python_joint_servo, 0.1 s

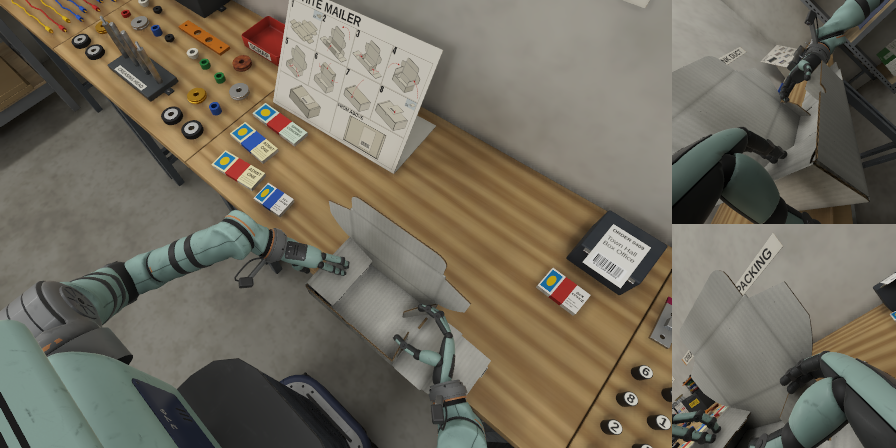R joints 4 19 -15 102 112 -42 13, 425 -68 921, -3 100 -6, 100 3 9, 61, tips 13 3 105, 17 76 105, 4 76 105. L joints 8 36 -17 127 69 -69 0, 395 139 902, 25 -19 -95, -54 78 -30, 73, tips 13 2 105, 17 -81 107, 3 -87 105. Torso joints 283. Base. Camera 238 -137 1678, 29 38 -88, 69 -72 -8
right.servo_j([0.067, 0.331, -0.255, 1.773, 1.962, -0.739, 0.232])
right.gripper.move(0.061)
right.move_thumb(0.013, 0.003, 0.105)
right.move_index(0.017, 0.076, 0.105)
right.move_middle(0.004, 0.076, 0.105)
left.servo_j([0.135, 0.628, -0.292, 2.214, 1.203, -1.210, -0.005])
left.gripper.move(0.073)
left.move_thumb(0.013, 0.002, 0.105)
left.move_index(0.017, -0.081, 0.107)
left.move_middle(0.003, -0.087, 0.105)
torso.move(0.283)
base.move(0.000, 0.000, 0.000)

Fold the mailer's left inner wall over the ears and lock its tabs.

right.servo_j([0.067, 0.333, -0.257, 1.760, 1.962, -0.743, 0.232])
right.gripper.move(0.063)
right.move_thumb(0.004, 0.001, 0.103)
right.move_index(0.017, 0.077, 0.105)
right.move_middle(-0.002, 0.075, 0.105)
left.servo_j([0.140, 0.648, -0.306, 2.174, 1.245, -1.115, -0.243])
left.gripper.move(0.072)
left.move_thumb(0.013, -0.003, 0.105)
left.move_index(0.017, -0.086, 0.105)
left.move_middle(0.003, -0.088, 0.105)
